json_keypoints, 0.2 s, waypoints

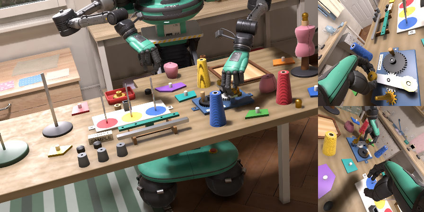R 518 -135 140, 0 0 -100, 71 71 -1, 30, tips 15 24 125, 24 69 125, 6 69 126, -10 40 66, -22 39 60. L 664 132 61, -1 -1 -100, -73 68 0, 21, tips 15 -30 123, 24 -67 125, 6 -66 125, -10 -41 57, -22 -41 52. Camera 2001 -186 671, -91 4 -42, 11 98 -14
{"right": {"points": [518.3, -134.2, 259.9, 500.1, -152.2, 140.0, 535.4, -116.9, 139.8], "thumb": [15.4, 24.4, 124.8], "index": [23.6, 69.3, 124.9], "middle": [5.9, 69.1, 125.8], "ring": [-9.9, 40.3, 66.1], "little": [-21.7, 39.0, 59.8]}, "left": {"points": [664.8, 132.5, 181.3, 649.0, 145.5, 61.3, 679.0, 117.7, 61.3], "thumb": [15.3, -30.2, 123.4], "index": [23.9, -66.8, 125.0], "middle": [6.1, -65.6, 125.1], "ring": [-10.3, -41.2, 56.7], "little": [-21.6, -41.1, 51.8]}}

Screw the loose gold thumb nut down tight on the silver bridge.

{"right": {"points": [517.3, -134.5, 260.3, 499.2, -152.5, 140.4, 534.6, -117.1, 140.2], "thumb": [15.1, 23.9, 124.3], "middle": [6.0, 69.0, 125.8], "ring": [-9.9, 40.3, 65.6], "little": [-21.5, 39.0, 59.9]}, "left": {"points": [664.3, 132.2, 183.3, 658.1, 141.9, 63.2, 670.2, 119.4, 63.5], "thumb": [16.2, -48.1, 117.4], "index": [22.5, -56.1, 121.7], "middle": [6.1, -54.5, 120.6], "ring": [-10.4, -42.3, 56.2], "little": [-21.5, -42.0, 51.0]}}
